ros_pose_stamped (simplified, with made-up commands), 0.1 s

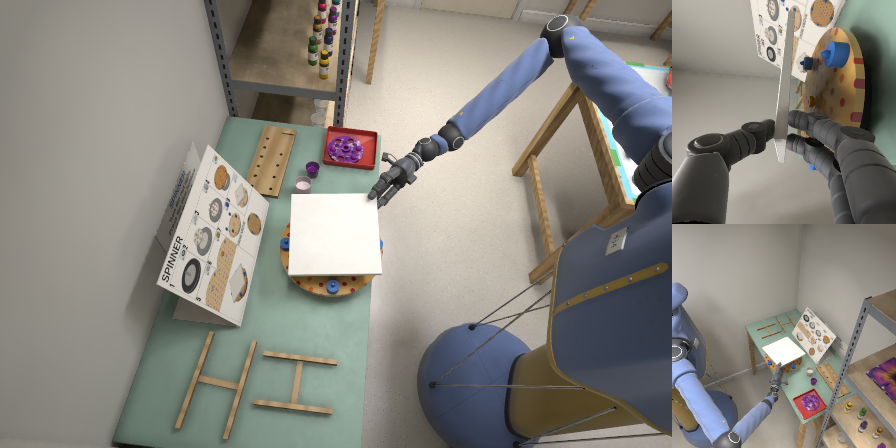R 693 -150 145, 38 92 -5, 0 -5 -100, 8, tips 0 -19 176, 15 12 175, -15 12 174. Base. Camera 599 549 1114, 14 -50 -85, -93 -37 6
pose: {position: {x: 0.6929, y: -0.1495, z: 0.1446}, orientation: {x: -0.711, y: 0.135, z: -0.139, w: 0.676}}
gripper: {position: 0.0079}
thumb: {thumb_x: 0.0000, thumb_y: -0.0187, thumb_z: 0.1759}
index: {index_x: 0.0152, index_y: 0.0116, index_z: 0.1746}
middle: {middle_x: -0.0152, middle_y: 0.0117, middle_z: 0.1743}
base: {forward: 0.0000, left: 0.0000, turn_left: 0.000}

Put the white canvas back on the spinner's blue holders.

pose: {position: {x: 0.6941, y: -0.1492, z: 0.1389}, orientation: {x: -0.706, y: 0.135, z: -0.141, w: 0.680}}
gripper: {position: 0.0002}
thumb: {thumb_x: 0.0000, thumb_y: 0.0163, thumb_z: 0.1529}
index: {index_x: 0.0152, index_y: 0.0007, index_z: 0.1719}
middle: {middle_x: -0.0152, middle_y: 0.0011, middle_z: 0.1719}
